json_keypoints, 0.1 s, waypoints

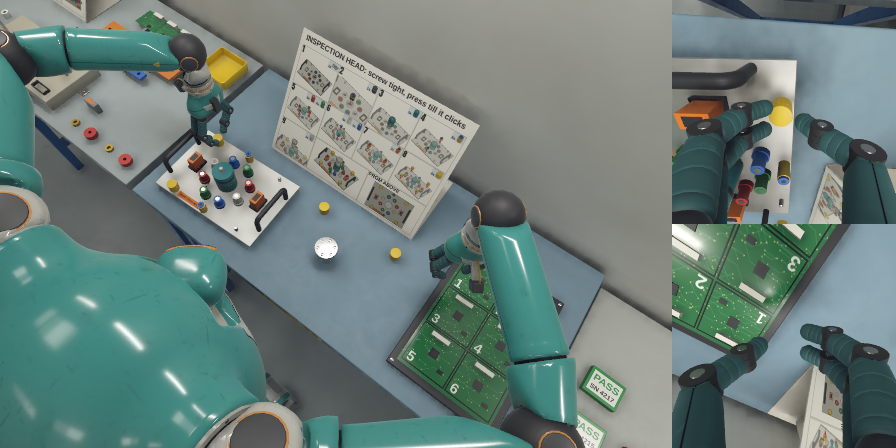R 467 -305 123, 0 0 -100, -59 81 -1, 30, tips 0 -24 145, 12 23 147, -12 23 147. L 451 330 50, -3 -6 -100, 100 0 -3, 20, tips 0 19 143, 12 -18 147, -12 -19 147. Base. Camera 99 -273 897, 36 24 -90, 60 -80 2
{"right": {"points": [466.6, -304.6, 242.6, 481.9, -325.3, 122.7, 452.3, -284.9, 122.4], "thumb": [0.0, -24.0, 145.3], "index": [11.5, 23.1, 146.6], "middle": [-11.5, 23.1, 146.9]}, "left": {"points": [454.9, 336.9, 170.0, 471.0, 329.8, 49.6, 430.8, 329.6, 51.0], "thumb": [0.0, 18.8, 143.4], "index": [11.5, -18.3, 147.0], "middle": [-11.5, -18.9, 146.6]}, "base": [0.0, 0.0, 0.000]}

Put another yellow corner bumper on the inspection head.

{"right": {"points": [466.6, -305.1, 241.9, 482.0, -325.9, 122.0, 452.1, -285.2, 121.7], "thumb": [0.0, -23.6, 145.5], "index": [11.5, 23.0, 146.7], "middle": [-11.5, 24.1, 146.1]}, "left": {"points": [462.8, 309.6, 195.0, 486.7, 303.4, 74.3, 430.8, 302.9, 76.2], "thumb": [0.0, 25.1, 144.5], "index": [11.5, -28.3, 147.0], "middle": [-11.5, -26.9, 146.6]}, "base": [0.2, 0.0, 0.001]}
